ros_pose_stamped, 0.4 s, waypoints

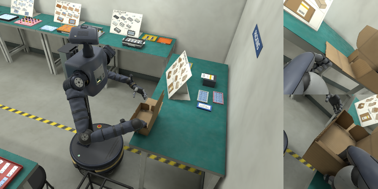R 478 -137 817, 1 1 -100, -6 100 1, 3, tips 17 39 123, 20 57 125, 5 56 124, -12 55 120, -27 54 109. L 346 236 804, 31 -94 -17, -95 -31 0, 76, tips 15 -2 125, 21 -92 126, 4 -93 125, -12 -95 121, -28 -95 107. Base. Camera 773 -1026 1956, -23 73 -65, 94 34 5
right_pose: {position: {x: 0.4781, y: -0.1373, z: 0.8170}, orientation: {x: -0.029, y: 1.000, z: 0.004, w: 0.004}}
right_gripper: {position: 0.0027}
right_thumb: {thumb_x: 0.0171, thumb_y: 0.0387, thumb_z: 0.1230}
right_index: {index_x: 0.0201, index_y: 0.0567, index_z: 0.1248}
right_middle: {middle_x: 0.0049, middle_y: 0.0561, middle_z: 0.1243}
right_ring: {ring_x: -0.0119, ring_y: 0.0551, ring_z: 0.1204}
right_little: {little_x: -0.0274, little_y: 0.0535, little_z: 0.1090}
left_pose: {position: {x: 0.3462, y: 0.2361, z: 0.8044}, orientation: {x: 0.619, y: -0.449, z: 0.521, w: 0.378}}
left_gripper: {position: 0.0763}
left_thumb: {thumb_x: 0.0153, thumb_y: -0.0017, thumb_z: 0.1252}
left_index: {index_x: 0.0211, index_y: -0.0925, index_z: 0.1257}
left_middle: {middle_x: 0.0041, middle_y: -0.0934, middle_z: 0.1253}
left_ring: {ring_x: -0.0123, ring_y: -0.0946, ring_z: 0.1215}
left_little: {little_x: -0.0275, little_y: -0.0951, little_z: 0.1070}
base: {forward: 0.0000, left: 0.0000, turn_left: 0.000}

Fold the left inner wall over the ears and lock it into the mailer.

right_pose: {position: {x: 0.4784, y: -0.1376, z: 0.8050}, orientation: {x: -0.026, y: 1.000, z: -0.001, w: 0.002}}
right_gripper: {position: 0.0000}
right_thumb: {thumb_x: 0.0224, thumb_y: 0.0737, thumb_z: 0.1027}
right_index: {index_x: 0.0195, index_y: 0.0358, index_z: 0.1152}
right_middle: {middle_x: 0.0050, middle_y: 0.0472, middle_z: 0.1199}
right_ring: {ring_x: -0.0119, ring_y: 0.0531, ring_z: 0.1196}
right_little: {little_x: -0.0264, little_y: 0.0524, little_z: 0.1086}
left_pose: {position: {x: 0.3888, y: 0.2303, z: 0.7784}, orientation: {x: 0.620, y: -0.450, z: 0.518, w: 0.380}}
left_gripper: {position: 0.0721}
left_thumb: {thumb_x: 0.0154, thumb_y: -0.0027, thumb_z: 0.1246}
left_index: {index_x: 0.0211, index_y: -0.0915, index_z: 0.1253}
left_middle: {middle_x: 0.0041, middle_y: -0.0919, middle_z: 0.1253}
left_ring: {ring_x: -0.0123, ring_y: -0.0928, ring_z: 0.1215}
left_little: {little_x: -0.0276, little_y: -0.0944, little_z: 0.1074}
